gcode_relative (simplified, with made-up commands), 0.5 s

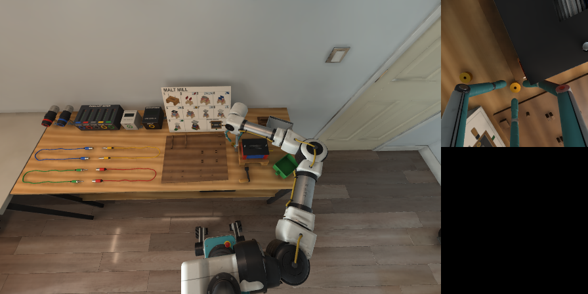R 671 -169 44, 0 0 -100, -49 87 0, 40, tips 0 -26 199, 23 13 200, -23 13 199. Base. Camera 152 -15 978, 47 -6 -88, -13 -99 0

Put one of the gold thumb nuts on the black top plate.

G91 G1 X0.4 Y0.8 Z-20.7 A0.0 B0.0 C0.0 S40.4
